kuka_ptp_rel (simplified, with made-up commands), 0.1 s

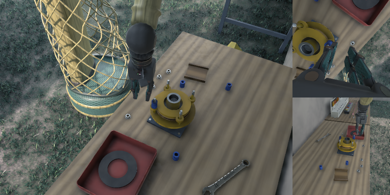R joints 118 17 -52 101 -117 44 -4, 512 -741 173, 0 1 -100, -100 4 0, 32. Torso joints 768. Camera 627 -1288 815, -12 63 -77, 98 18 0

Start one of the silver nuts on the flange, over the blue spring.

PTP_REL {A1 0.57, A2 1.79, A3 1.27, A4 0.52, A5 -0.92, A6 -2.11, A7 -8.11}
